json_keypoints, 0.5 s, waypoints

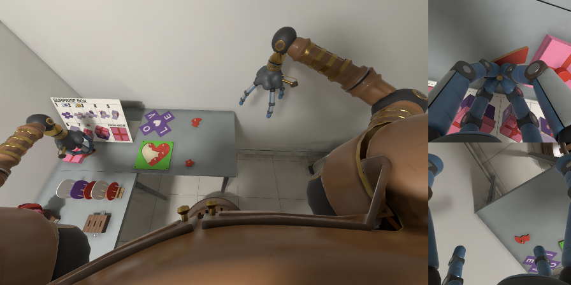R 611 -370 1130, 0 0 -100, 0 100 0, 195, tips 0 -110 179, 109 0 179, 0 109 179, -109 0 179. L 641 688 875, 0 0 -100, -72 69 0, 8, tips 0 14 179, 14 1 179, 0 -14 179, -14 0 179. Base. Camera 101 -12 1685, 47 -10 -88, -19 -98 0
{"right": {"points": [611.0, -370.1, 1249.7, 610.7, -477.7, 1129.7, 610.7, -262.3, 1129.8], "thumb": [0.0, -109.6, 178.9], "index": [109.4, 0.0, 179.0], "middle": [0.0, 109.4, 179.0], "ring": [-109.4, 0.0, 179.0]}, "left": {"points": [640.8, 687.4, 995.0, 631.0, 697.2, 875.0, 650.9, 678.2, 875.0], "thumb": [0.0, 13.6, 178.7], "index": [13.7, 0.5, 178.6], "middle": [0.3, -13.5, 178.9], "ring": [-13.5, 0.1, 179.1]}, "base": [0.0, 0.0, 0.000]}

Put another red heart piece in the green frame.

{"right": {"points": [610.6, -370.1, 1249.8, 610.5, -477.7, 1129.7, 610.5, -262.3, 1129.9]}, "left": {"points": [610.1, 574.3, 1010.8, 607.6, 584.0, 890.8, 613.3, 564.8, 890.8], "thumb": [0.0, 8.2, 175.9], "index": [6.0, 0.4, 174.3], "middle": [0.2, -5.1, 174.2], "ring": [-5.1, 0.2, 174.3]}, "base": [0.1, 0.1, 0.000]}
